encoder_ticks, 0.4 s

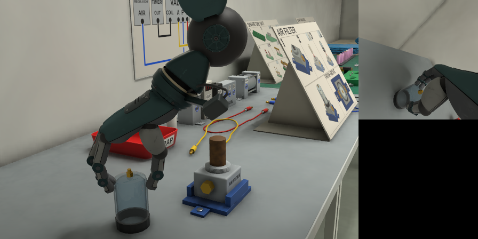R joints -38 91 106 -57 -12, 373 251 71, 14 -5 -99, 68 74 6, 44, tips 14 17 124, 21 76 125, 4 76 125. Torso joints 980. Camera -24 538 297, 69 -68 -27, -71 -70 -3
1620,3078,3251,1398,1908,44,14,17,124,21,76,125,4,76,125,980

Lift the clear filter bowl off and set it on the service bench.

1620,3042,3294,1394,1909,54,14,11,124,21,82,125,4,83,125,980
